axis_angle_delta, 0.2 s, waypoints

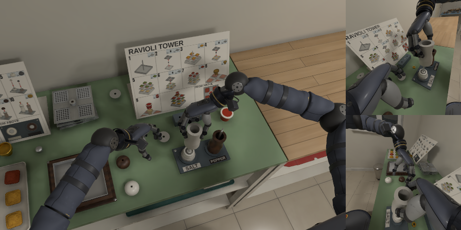R 514 -6 189, -42 21 -88, 45 89 0, 36, tips 16 19 124, 24 71 125, 5 71 125, -10 43 56, -22 42 50. L 530 130 152, -29 -34 -89, -76 65 0, 65, tips 15 -6 125, 23 -86 126, 6 -86 125, -10 -40 66, -22 -39 59. Base. Camera 158 266 1015, 46 -24 -85, -35 -93 7

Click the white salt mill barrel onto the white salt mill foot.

right position: 0.0 -0.1 -6.2; rotation: 0.27 -0.72 -0.64 0.3; gripper: 2.2; thumb: 0.4 4.2 -1.6; index: -0.2 -2.2 -0.7; middle: 0.0 -2.1 -0.9; ring: 0.0 -0.1 0.0; little: 0.0 0.0 0.0
left position: 0.0 -0.1 0.0; gripper: 6.6; thumb: 0.1 0.0 0.0; index: 0.0 0.0 0.0; middle: 0.0 0.0 0.0; ring: 0.0 -0.1 -0.1; little: 0.0 -0.1 -0.1
